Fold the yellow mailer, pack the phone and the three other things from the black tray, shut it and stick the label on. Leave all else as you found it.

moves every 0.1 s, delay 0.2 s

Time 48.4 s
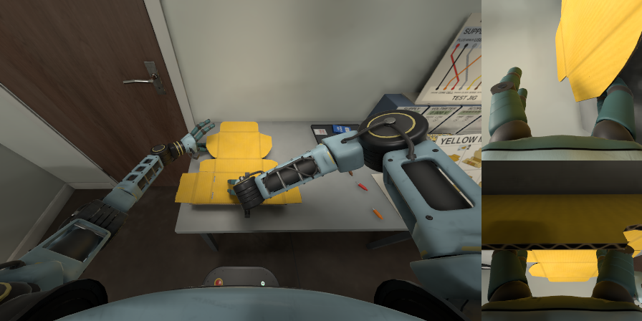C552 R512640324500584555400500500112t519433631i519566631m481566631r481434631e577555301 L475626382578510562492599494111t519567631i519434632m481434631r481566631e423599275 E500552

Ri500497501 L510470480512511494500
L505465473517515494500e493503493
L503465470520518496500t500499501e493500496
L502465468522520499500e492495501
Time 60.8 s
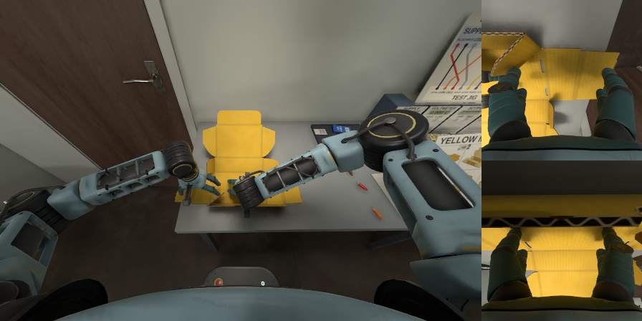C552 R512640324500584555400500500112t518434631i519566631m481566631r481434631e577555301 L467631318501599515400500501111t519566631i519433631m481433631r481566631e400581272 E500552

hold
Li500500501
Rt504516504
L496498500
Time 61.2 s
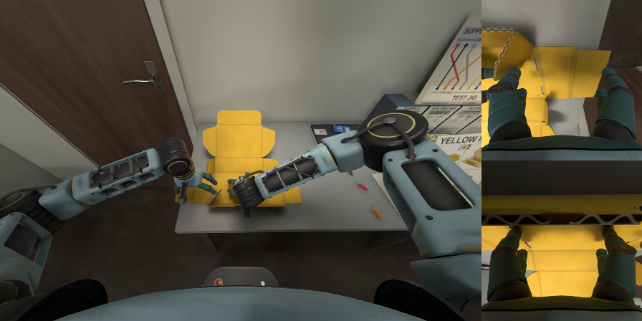C552 R512640324500584555400500500112t518434631i519566631m481566631r481434631e577555301 L466630318500599515400500501111t519566631i519433631m481433631r481566631e400581272 E500552

L488493501i500501500
Ri500481505 L481489502499500500500
L477487502
Ri500481506 L480489502
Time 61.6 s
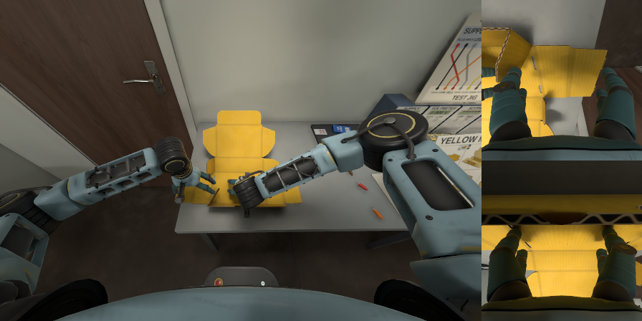C552 R512640324500584555400500500112t519434631i519567631m481566631r481434631e577555301 L462628318501599515400500501111t519566631i519434632m481433631r481566631e398579270 E500552

hold
L495497501
hold
hold
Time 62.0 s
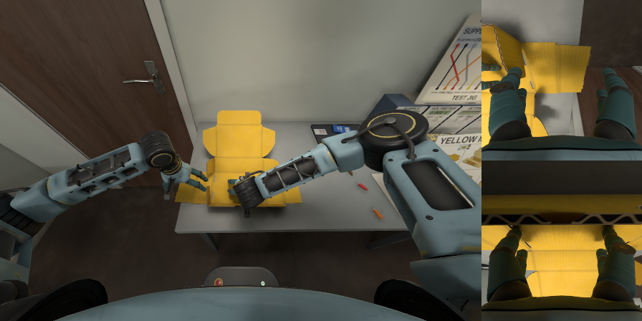C552 R512640324500584555400500500112t519434631i519567631m481566631r481434631e577555301 L458626319501599514400501501111t519566631i519434631m481433631r481566631e395576268 E500552

Ri500480506
R502508499499500500500t503516505 L502499501
R505500499493500500500i500480505 L506489509
R511490500486501500500 L513480517
R522483502482501500500 L527476520
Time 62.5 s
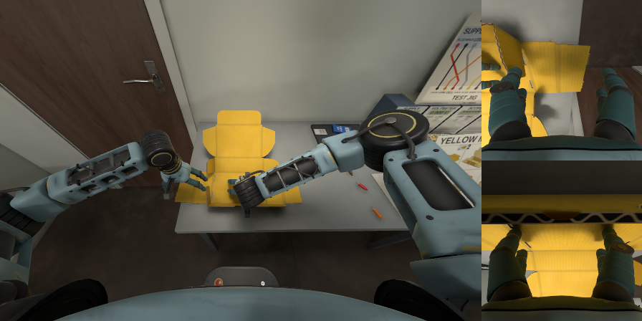C552 R512640324500585553400500500112t519435632i519566631m481566631r481434631e578554301 L458625319500599514400500501111t519566631i519434631m481433631r481566631e395576269 E500552

R534480505482501501500t502506501i500492502 L542479516
R546483505485500501500t498490497i500511497e546480484 L558487510
R554489506487500501500t497486496i500516496e548484480 L568494505
R559493507488500500500t497487496i500515496e546488477 L573501502
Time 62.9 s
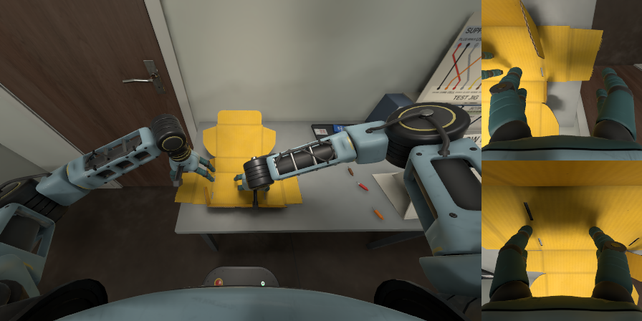C552 R524634325500594534400500500094t521444634i519554635m481566631r481434631e590548297 L473618325500599514400500501111t519566631i519434631m481433631r481566631e405578279 E500552

R561494508489500500500i500509497e545492474 L572507500
R561494508489500500500 L559522499
R560495507490501500500 L542538498
R559495507490501500500 L522552498
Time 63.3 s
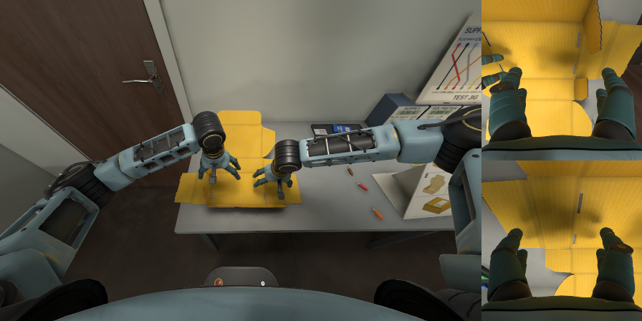C552 R542633327500597522400500500112t519435631i519565632m481566631r481434631e605545288 L493620326500599513400500501111t519566631i519434631m481433631r481566631e424581289 E500552

R556495507490500500500 L509557498
R540496505 L502548498
L499534499
L498523499
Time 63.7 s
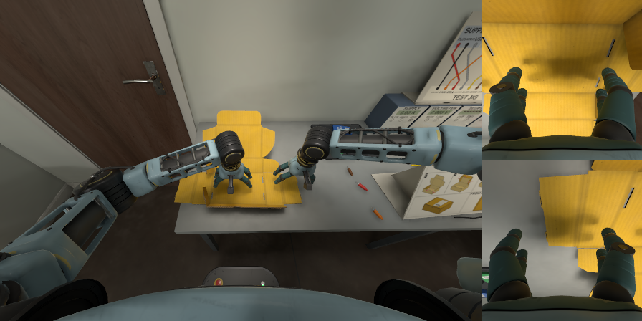C552 R561631329499599511400499500112t518434631i519566631m481566631r481434631e616545279 L499639326500599514400500501111t519566631i519434631m481433631r481566631e429587287 E500552

L498517499
L498511499500500500500
L498510499
hold
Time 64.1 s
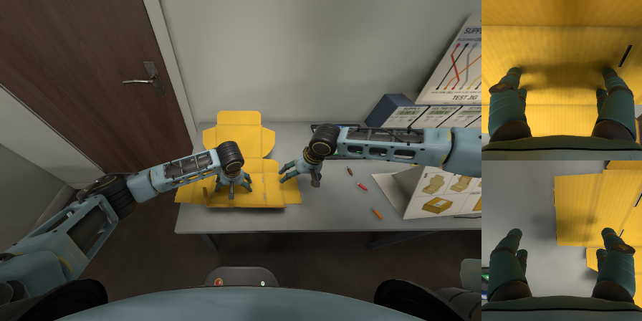C552 R562631330499599511400499500112t518434631i519566631m481566631r481434631e616545279 L499642327500599514400500501111t519567631i519433631m481433631r481566631e430589287 E500552

Li500501500
Lt500498501
hold
hold
hold
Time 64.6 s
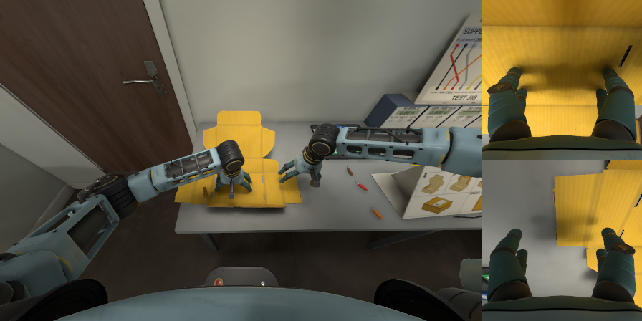C552 R562631330499599511400499500112t518434631i519566631m481566631r481434631e616545280 L499642327500599513400500500111t518567631i519433630m481433631r481566631e430589287 E500552

hold
Li500502501
Lt500497501
hold
R499499500
Lt501497502i500502502
hold
R503502512499500499500 Li500503502
R510505533498500499500e485500515
R515508552497501499500 Lt501496501e498500500
R516510561497501499500
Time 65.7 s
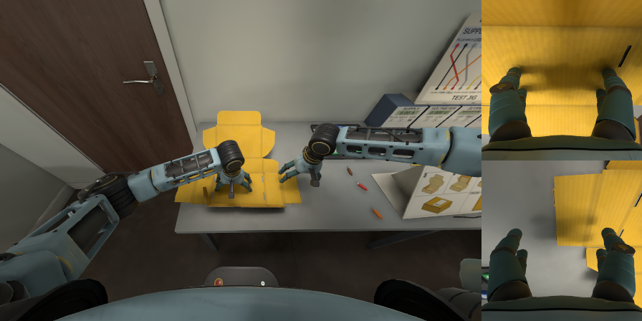C552 R563631332500599510400500500112t518434631i519566631m481566631r481434631e614546282 L499642327500599513400500500111t518567631i519433631m481433631r481566631e430589287 E500552

R510511560498500500500
R502512555499500500500
R490512543
R478510528 Li500504501
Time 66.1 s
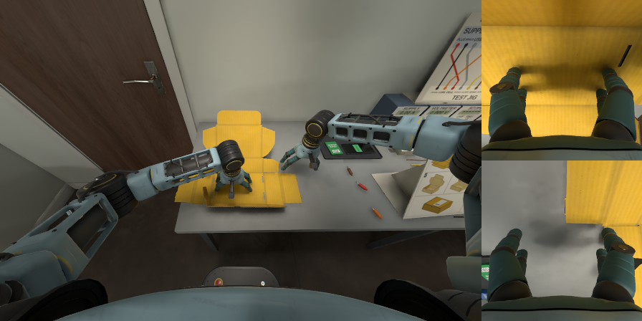C552 R567635354500600506400500501112t518434631i519566631m481566631r481434631e603550290 L499642327500599513400500501111t519567631i519433631m481433631r481566631e429588288 E500552

R474505508
R479498490 Lt500496502
R487493477e511487494 Le500503498
R491491471 Lt500495502
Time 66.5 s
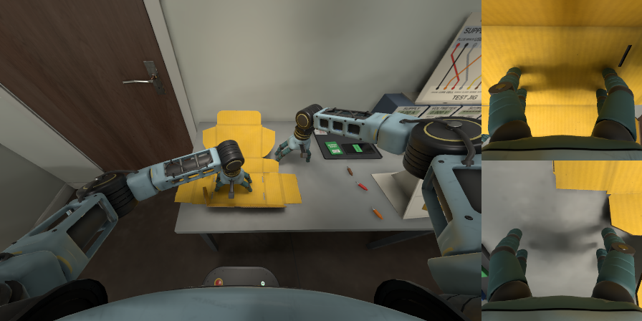C552 R561637360500600506400500501112t518434631i519566631m481566631r481434631e596553295 L499642326500599513400500501111t519567631i519433631m481433631r481566631e430588288 E500552

R488493469 Li500505502
R484492472
R482493473i500502499
R481494473
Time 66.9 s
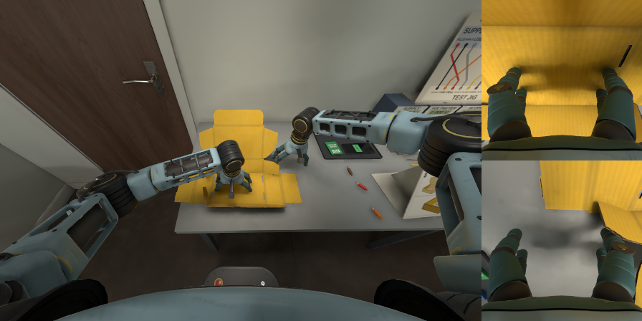C552 R556634350500600507400500501112t518434631i519565632m481566631r481434631e601548292 L499642327500599513400500501111t519567631i519433631m481433631r481566631e430588288 E500552

R482495472
R481495473i500502499 Lt500494502
R478494478i500503499e497492501
R475494485e489493506 Li500506502
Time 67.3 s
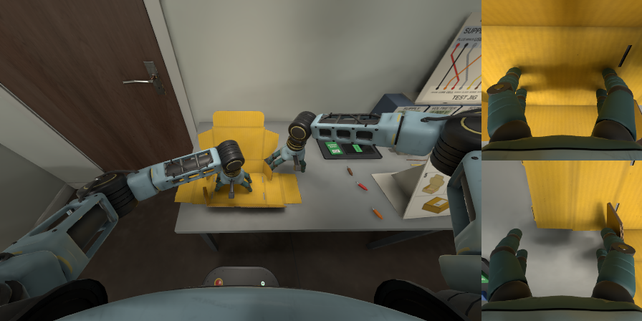C552 R551632341501600507400501501112t518434631i519565631m481566631r481434631e603546291 L499642327500599513400500501111t519567631i519433631m481433631r481566631e430588288 E500552

R472497494
R471502503i500500501m500503499 Li500506503
R475505507i500499500m500504498
R484504506m500504498
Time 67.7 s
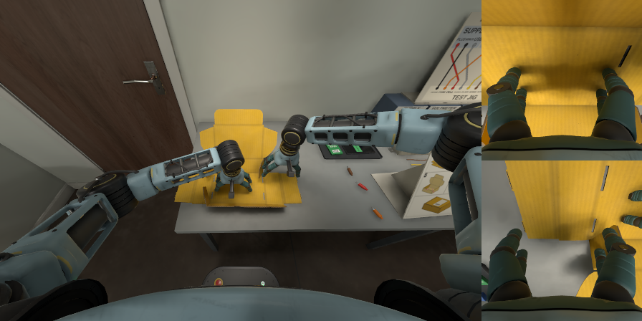C552 R543631337501600507400501501112t518434631i519567631m481563632r481434631e598544293 L499642327500599513400500500111t518567631i519433630m481433631r481566631e430588288 E500552

Ri500499500m500504498 Li500507503
Rm500504499
hold
Lt500494503
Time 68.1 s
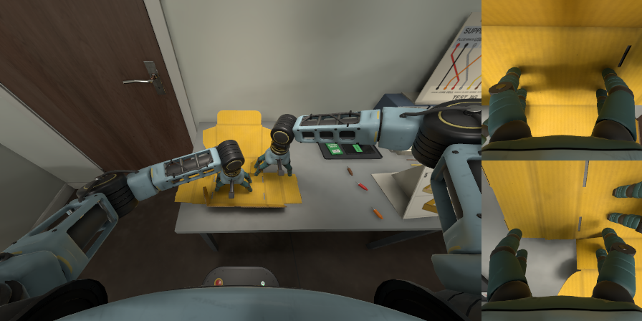C552 R538632338501600506400501501112t518434631i519566631m481566631r481434631e595546295 L499642327500599513400500501111t518566631i519433631m481433631r481566631e430588288 E500552

R507499498501500500500 Li500508503
R520497492503500500500
R533496487505500500500m500499500
R540495484506500500500e536490476 Lt500493502
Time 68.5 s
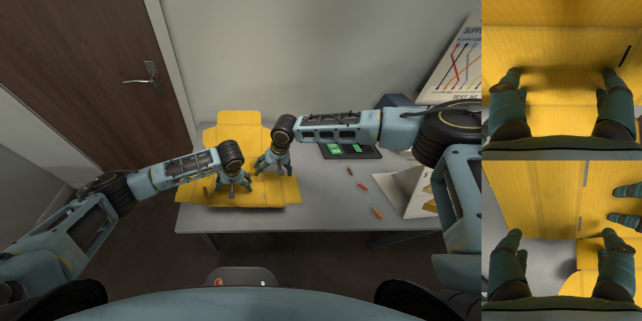C552 R540631338500600508400500501112t518434631i519566631m481569630r481434631e597545294 L499642327500599513400500500111t518566631i519433631m481433631r481566631e430588288 E500552

R540496476503500500500m500498500e536491473
R537500463497500499500e537499470 Li500508502
R535505450492500499500m500499500e537510467
R534507444490500499500
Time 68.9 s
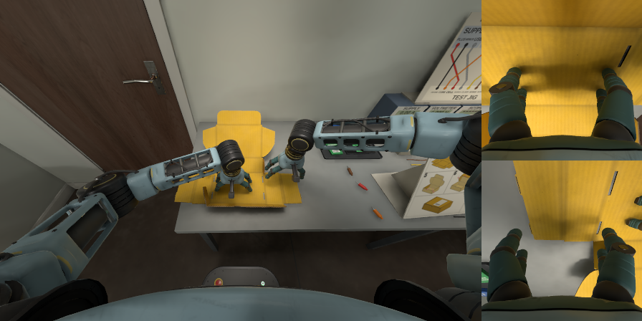C552 R554630330500599512400500501112t518434631i519566631m481567631r481434631e610543285 L499642327500599513400500500111t518566631i519433631m481433631r481566631e430588288 E500552

R531508442490500500500 Li500509503
R526509442491500500500e530516460
R517511444493500500500e523517465
R505513447495500499500e517516474
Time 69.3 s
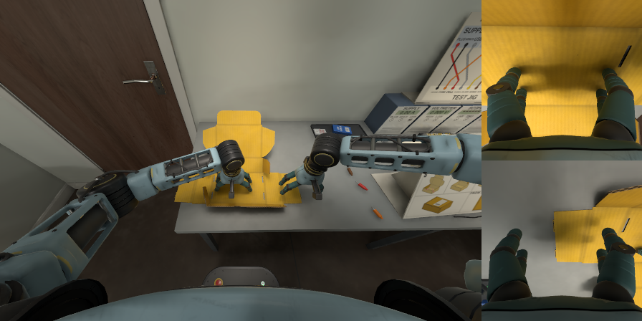C552 R564633311500600502400500501112t518434631i519566631m481566631r481434631e623547271 L499642327500599513400500500111t518567631i519433630m481433631r481566631e430588288 E500552

R491512458e506513490 Lt501492503i500509504
R478509473e496512508 Le499505497
R474504493 Li500510504
R479498511501500500500m500504499
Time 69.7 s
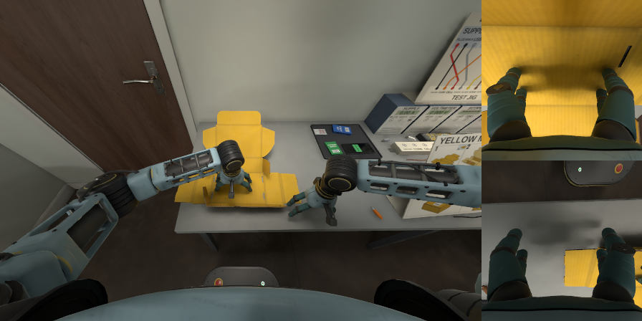C552 R564636296501600499400501501112t518434631i519566631m481563632r481434631e626551266 L499641327500599513400500501111t518567631i519433631m481433631r481566631e429588288 E500552

R484495523503500500500m500513497
R487492530505500500500m500521494
R485492531506499500500m500527492 Lt500491503
R481492529506499500500m500533489
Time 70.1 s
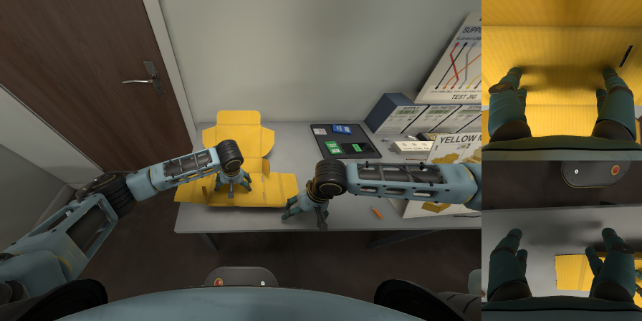C552 R559635300500600501400500501112t518434631i519566631m481546636r481434631e622552272 L499642327501599513400500501111t519567631i519434631m481433631r481566631e428588288 E500552

R477493527507499500500m500536487
R479495527506499499500m500530486 Lt501490503
R482495528506500499500 Li500509503
R482496527505500500500m500508494e483497519 Lt501491503
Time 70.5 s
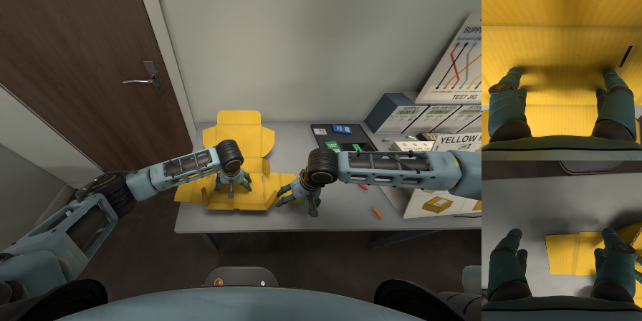C552 R554633309500600508400500501112t518434631i519566631m481573629r481434631e618551278 L499641327500599513400500501111t518566631i519434631m481433631r481566631e430588288 E500552

R479498523505500500500m500502499e482498519
R475499517m500497502e479499520
R472501508503500500500m500487507e479500519
R471502498m500485508
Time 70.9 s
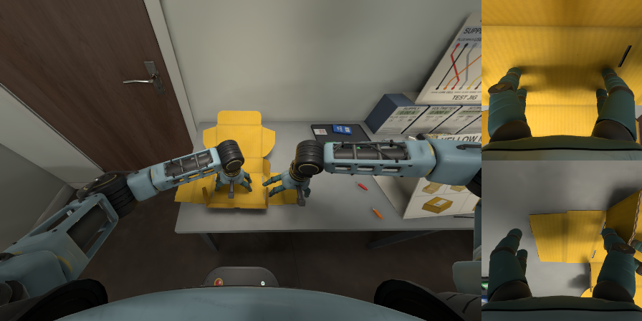C552 R548632318501599513400501501112t518434631i519565631m481583622r481434631e612551284 L499642327500599513400500501111t519566631i519433631m481433631r481566631e430588288 E500552

R476503492i500502499m500487506 Lt501491504i500510504
hold
R494501496i500503499
Lt500491503i500510503
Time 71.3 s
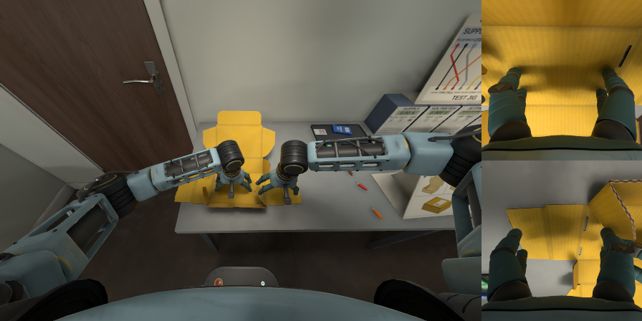C552 R539633318501599515400501501112t518434631i519564632m481569630r481434631e606552289 L499642327500599513400500501111t519566631i519434631m481433631r481566631e430588288 E500552

Ri500503499
hold
R504498500
R512493501
